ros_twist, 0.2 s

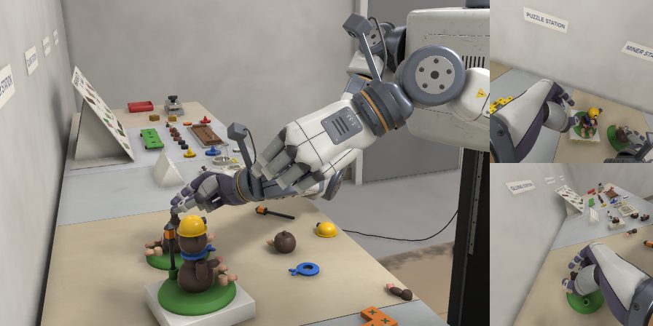R 653 -224 109, 77 -44 -46, -49 -87 0, 13, tips 15 27 124, 15 67 126, 7 43 74, -10 40 66, -22 39 59. L 669 72 259, 14 -75 -64, -98 -18 0, 11, tips 15 -28 125, 15 -66 125, 6 -44 74, -10 -40 66, -22 -39 59. Base. Camera 1062 562 470, -56 -77 -31, -80 60 -4

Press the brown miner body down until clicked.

right_twist: {linear: {x: 0.009, y: 0.024, z: 0.002}, angular: {x: -0.02, y: -0.02, z: 0.17}}
right_gripper: {position: 0.013}
right_thumb: {thumb_x: 0.000, thumb_y: 0.000, thumb_z: 0.000}
right_index: {index_x: 0.000, index_y: 0.000, index_z: 0.000}
right_middle: {middle_x: 0.000, middle_y: 0.000, middle_z: 0.000}
right_ring: {ring_x: 0.000, ring_y: 0.000, ring_z: 0.000}
right_little: {little_x: 0.000, little_y: 0.000, little_z: 0.000}
left_twist: {linear: {x: 0.000, y: 0.000, z: 0.000}, angular: {x: 0.00, y: 0.00, z: 0.00}}
left_gripper: {position: 0.011}
left_thumb: {thumb_x: 0.000, thumb_y: 0.000, thumb_z: 0.000}
left_index: {index_x: 0.000, index_y: 0.000, index_z: 0.000}
left_middle: {middle_x: 0.000, middle_y: 0.000, middle_z: 0.000}
left_ring: {ring_x: 0.000, ring_y: 0.000, ring_z: 0.000}
left_little: {little_x: 0.000, little_y: 0.000, little_z: 0.000}
cmd_vel: {linear: {x: 0.000, y: 0.000}, angular: {z: 0.00}}
